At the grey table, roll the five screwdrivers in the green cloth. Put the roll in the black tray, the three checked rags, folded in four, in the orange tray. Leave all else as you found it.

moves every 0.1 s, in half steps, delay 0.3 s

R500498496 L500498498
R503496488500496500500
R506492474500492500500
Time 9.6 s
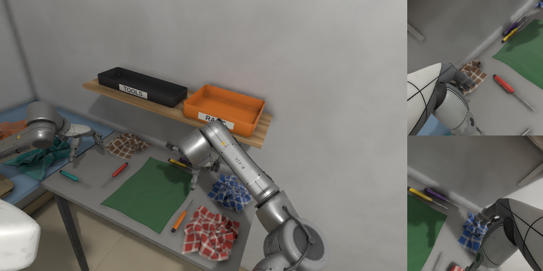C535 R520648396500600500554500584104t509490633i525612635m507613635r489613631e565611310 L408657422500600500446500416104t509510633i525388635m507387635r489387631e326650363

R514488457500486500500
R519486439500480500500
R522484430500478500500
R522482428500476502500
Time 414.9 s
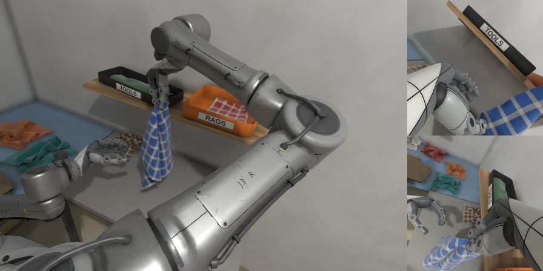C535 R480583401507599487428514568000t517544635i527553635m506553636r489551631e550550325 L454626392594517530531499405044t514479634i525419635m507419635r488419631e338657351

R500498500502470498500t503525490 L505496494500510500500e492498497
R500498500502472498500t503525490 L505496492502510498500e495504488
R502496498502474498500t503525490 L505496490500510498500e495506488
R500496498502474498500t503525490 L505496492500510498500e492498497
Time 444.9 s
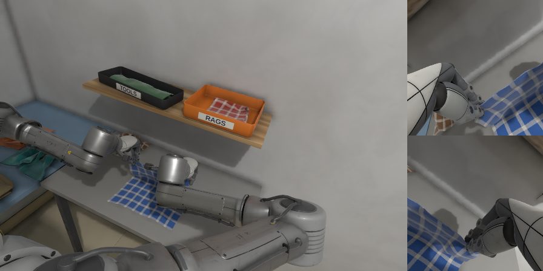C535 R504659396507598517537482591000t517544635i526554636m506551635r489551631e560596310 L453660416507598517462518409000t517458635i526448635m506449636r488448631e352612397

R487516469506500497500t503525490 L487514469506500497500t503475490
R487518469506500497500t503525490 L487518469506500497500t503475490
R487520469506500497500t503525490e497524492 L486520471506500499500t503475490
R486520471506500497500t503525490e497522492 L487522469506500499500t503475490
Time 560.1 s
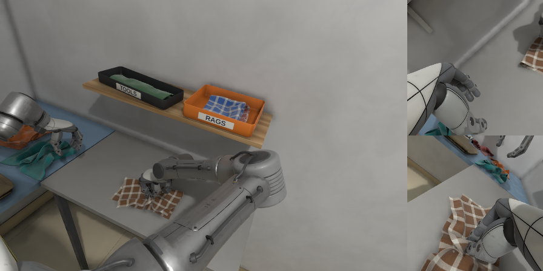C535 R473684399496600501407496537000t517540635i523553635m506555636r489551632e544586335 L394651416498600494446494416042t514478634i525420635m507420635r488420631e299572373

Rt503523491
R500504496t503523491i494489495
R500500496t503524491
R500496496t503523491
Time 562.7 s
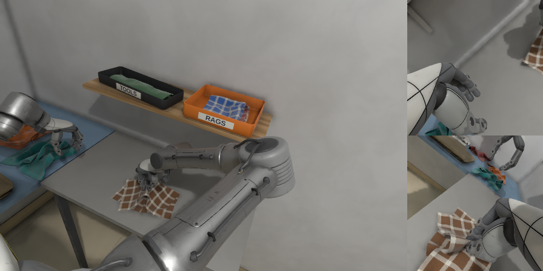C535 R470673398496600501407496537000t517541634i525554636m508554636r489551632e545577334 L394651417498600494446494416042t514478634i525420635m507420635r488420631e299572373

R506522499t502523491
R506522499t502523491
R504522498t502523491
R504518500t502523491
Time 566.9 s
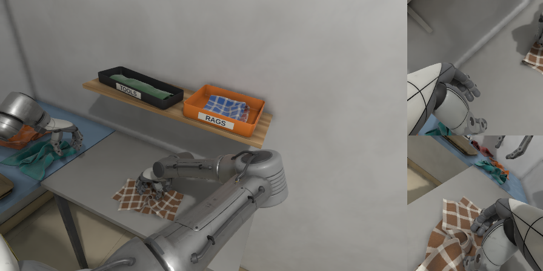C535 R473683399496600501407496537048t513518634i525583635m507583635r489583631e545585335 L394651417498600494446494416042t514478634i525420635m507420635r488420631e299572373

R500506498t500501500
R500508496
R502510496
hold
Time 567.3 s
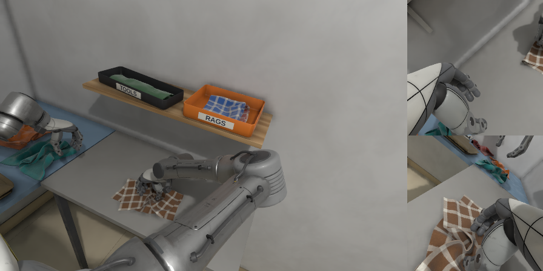C535 R472684399497600501407496537048t513518634i525583635m507583635r489583631e544586335 L394651416498600494446494416042t514478634i525420635m507420635r488420631e299572373

hold
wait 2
Rr500499500
Rt500503500i500496500m500496500r500496500
Rt501504500i500495500m500495500r500495500
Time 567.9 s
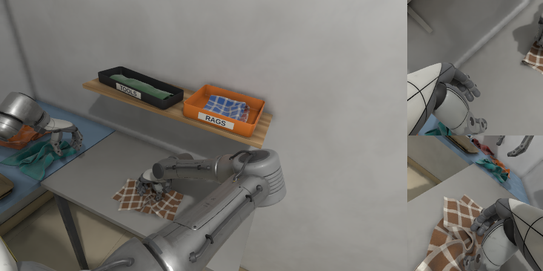C535 R473684399497600501407497537048t513519634i525583635m507583635r489583631e544585335 L394651416498600494446494416042t514478634i525420635m507420635r488420631e299572374

R505510494i500495500m500495500r500495500
R506508495i500495500m500495500r500495500
R506508495i500495500m500495500r500495500
R505508494t500503501i500495500m500495500r500495500
R505508494i500495500m500495500r500495500
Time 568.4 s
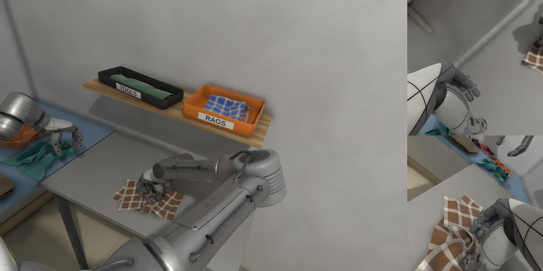C535 R473685399497600501407497537039t514522633i525577635m507577635r489577631e544585335 L394651416498600494446494416042t514478634i525420635m507420635r488420631e299572374

R507508493t500503501i500495500m500495500r500495500
R507510493t501504500i500495500m500495500r500495500
R507510493t501504500i500495500m500495500r500494500
R507510493t501504500i500495500m500495500r500494500
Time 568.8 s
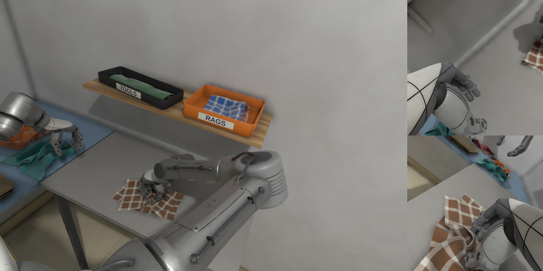C535 R474684399497600501407497537028t514526634i525571635m507570635r489570632e545586334 L394651416498600494446494416042t514478634i525420635m507420635r488420631e299572373

R505508492i500495500m500495500r500494500
R505508492t500503501i500495500m500495500r500494500
R505508492t500503501i500495500m500495500r500494500
R507508491t501504501i500494500m500495500r500494500
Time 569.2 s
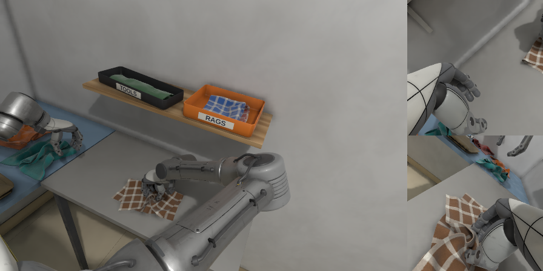C535 R476685398497600501407497537017t515531634i525564636m507564635r489563632e546586333 L394651417498600494446494416042t514478634i525420635m507420635r488420631e299572373

R507510491t501505500i500494500m500495500r500494500
Rt501505500i500494500m500494500r500494500
R505510492t501505500i500493499m500494500
R505510492t501505500m500494499
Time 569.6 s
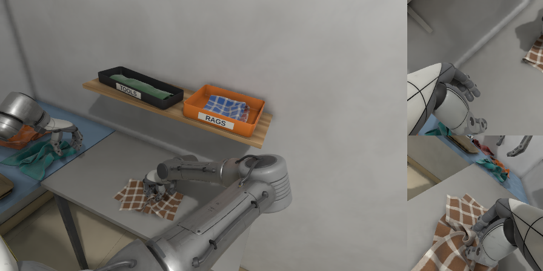C535 R477684398497600502407497537005t516537634i525558636m507557636r489555632e547586332 L394651417498600494446494416042t514478634i525420635m507420635r488420631e299572373

R505510492t501506499i499494498m499497499
R505510492t501514495i497490496m499495497
Rt502522492i496486494m499492496
Rt502523492i496485494
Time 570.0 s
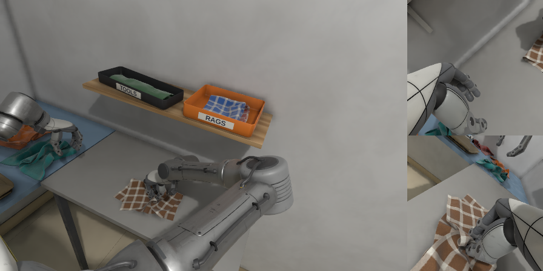C535 R477684398497600502407496537000t516538635i526555636m507554636r489552632e548587332 L393651417498600494446494416042t514478634i525420635m507420635r488420631e299572373

Rt502522492
Rt502522492m499491496
Rt502523491i493489495
Rt502523491
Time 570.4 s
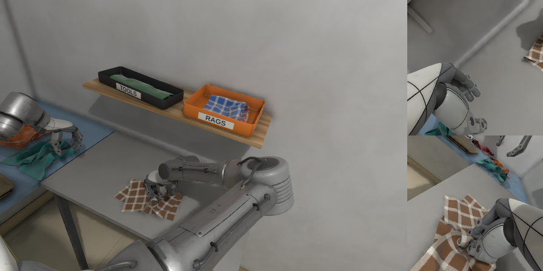C535 R478684397497600502407496537000t517540634i529551635m507555636r489552632e548587331 L394651417498600494446494416042t514478634i525420635m507420635r488420631e299572373

Rt502523492
Rt502522492
Rt502522492i495486494
Rt502522492
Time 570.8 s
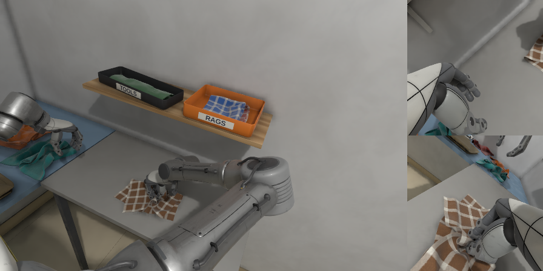C535 R478684397496600502407496537000t517540634i526553635m506554636r489552632e548587331 L394651417498600494446494416042t514478634i525420635m507420635r488420631e299572373

R501506494t502522492i495486494
R501502494t502522491
R501498494t502523491
R499490494t502523491i493489495
R498480496t502523491
R496474496t502522492i494488495
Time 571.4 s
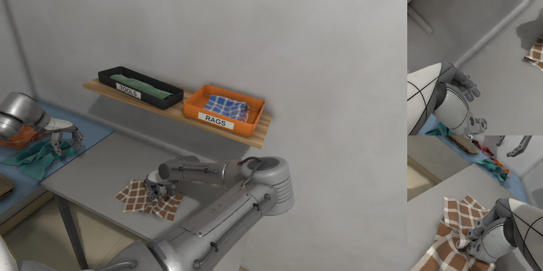C535 R478684397496600501407496537000t517540634i528551635m506554636r489552632e548587331 L394651417498600494446494416042t514478634i525420635m507420635r488420631e299572373

R496468496t502522492i497486494e498480502
R497466494t502522492m500492496
R497464494t502522491
R497466492t502522492
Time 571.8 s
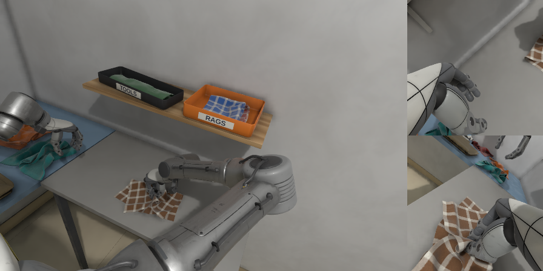C535 R477681397496600501407496537000t517541634i523554636m506553636r489552632e548583331 L394651417498600494446494416042t514478634i525420635m507420635r488420631e299572373

R495464494t502522492
R495466494t502522492
R497472494t502522491
R499478494t502522491
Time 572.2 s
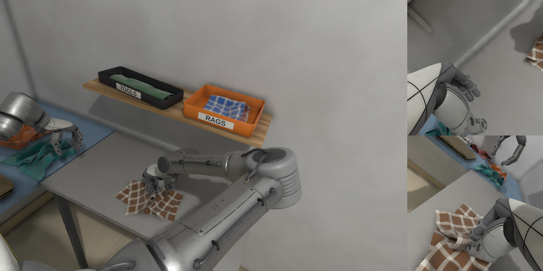C535 R476673396496600501407496537000t517541635i524554636m508553636r489552632e549578329 L394651417498600494446494416042t514478634i525420635m507420635r488420631e299572373

R498488496t502522491
Rt502522492
Rt502522492
Rt502522492
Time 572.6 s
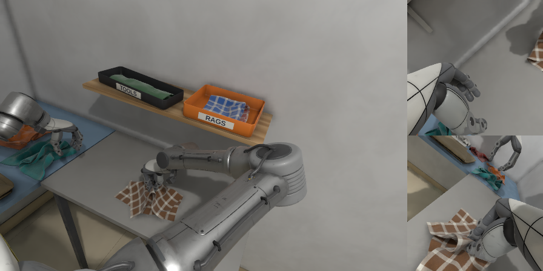C535 R476668395496600501407496537000t517541634i524554636m508553636r489552632e549575329 L394651417498600494446494416042t514478634i525420635m507420635r488420631e299572373

Rt502522491
Rt502522491
R500496496t502522491
R500488496t502522492e496490504 L500488498e504490504
R502472498t502522492e496474504 L500472498e504474504
R500456498t502522492e498462502 L502454498e504462504
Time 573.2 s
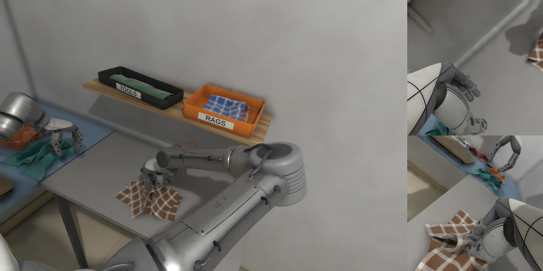C535 R475668395496600501407496537000t517541634i524554636m508553636r489552632e549575329 L394651417498600494446494416042t514478634i525420635m507420635r488420631e299572373

R500446496t502522491e500460500 L502446496e502456502
R500450496t502522491e500464500 L500450496e502458502
R500456498t502522491e500466502 L500458496e502462504
R500466498t502522492e497468506 L500466498e503464506
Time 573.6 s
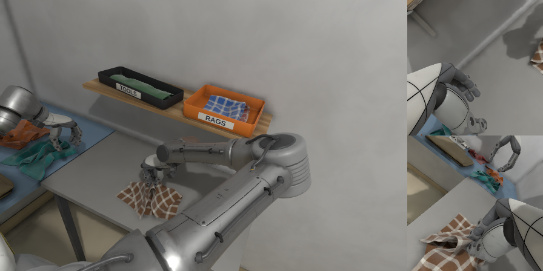C535 R475660395496600501407496537000t517541635i524554636m508553636r489552632e549567328 L394643417498600494446494416042t514478634i525420635m507420635r488420631e299565373

R500478498t502522492e497476506 L502476498e505472508
Rt502522492
Rt502522491
Rt502522491 L500500498
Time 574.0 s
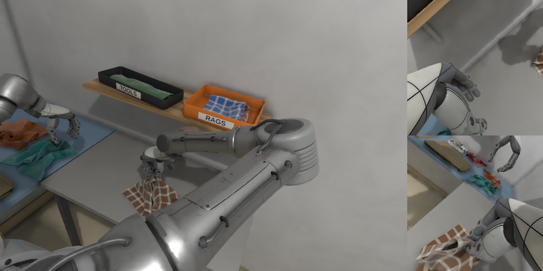C535 R475653395496600501407496537000t517541635i524554636m508553636r489552632e549560329 L394636417498600494446494416042t514478634i525420635m507420635r488420631e299557373

Rt502522491
Rt502522492
Rt502522492
Rt502522492
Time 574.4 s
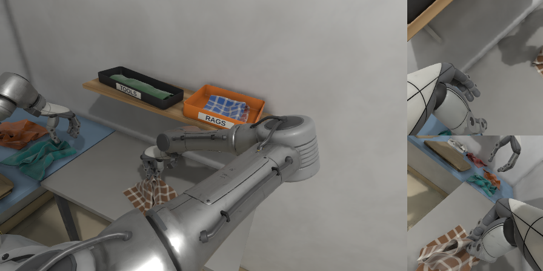C535 R475653396496600501407496537000t517541634i524554636m508553636r489552632e549559329 L394636417498600494446494416042t514478634i525420635m507420635r488420631e299557373

Rt502522491
Rt502522491
Rt502522491
Rt502522492 Le498514502
Rt502522492 Le496528502
Rt502522492 Le496538502
Rt502522491 Le496540502
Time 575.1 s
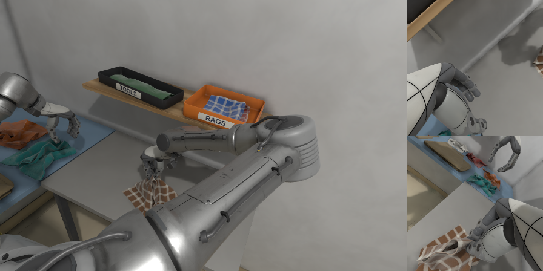C535 R475653395496600501407496537000t517541634i524554636m508553636r489552632e549559329 L394636417498600494446494416042t514478634i525420635m507420635r488420631e299558373

Rt502522491 L502498496e496542502
Rt502522491 Le492548499
Rt502522492 Le494550499
Rt502522492 Le498556500
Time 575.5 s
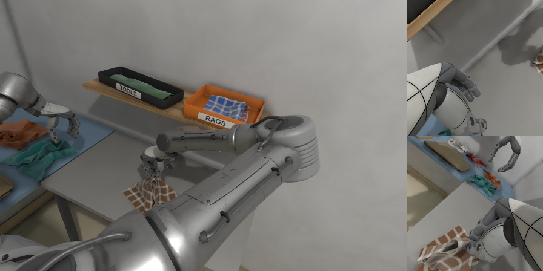C535 R475653395496600501407496537000t517541634i524554636m508553636r489552632e549559329 L394636417498600494446494416042t514478634i525420635m507420635r488420631e297565373

Rt502522492e500506502 Le498558500
Rt502522491 Le502564500
R501496494t502522491 L508498495500498498500
R501492490500504500500t502522491 L519500492501496494500e506542505
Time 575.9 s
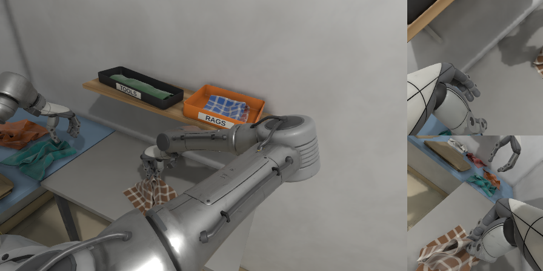C535 R475653395496600501407496537000t517541635i524554636m508553636r489552632e549559329 L394636417498600494446494416042t514478634i525420635m507420635r488420631e295575372

R501486488500506498500t502522492 L533498487503490488500e511544509
R499480484500508498500t502522492 L542500482504486482500e513548509
R497478484500508498500t502522492 L548500480504486480500
R497476484498510498500t502522491 L548502480502486480500
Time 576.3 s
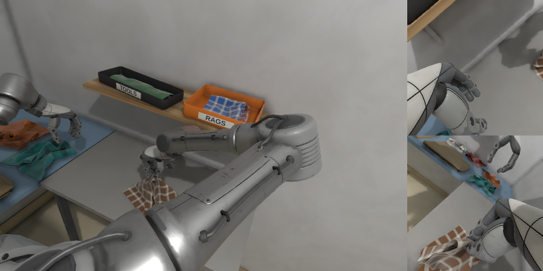C535 R475652394497600501408497539000t517541634i524554636m508553636r489552632e549557328 L397636416503600494449497414042t514478634i525420635m507420635r488420631e296584372

R499476486498510498500t502522491e490462499 L548500482502484482500
R501476486500510498500t502522491e490460497 L546498482502484482500
R501474488500508498500t502522492e492464495 L546498482502486480500
R501472488500508500500t502522492e495470494 L546498480504488480500e549632488
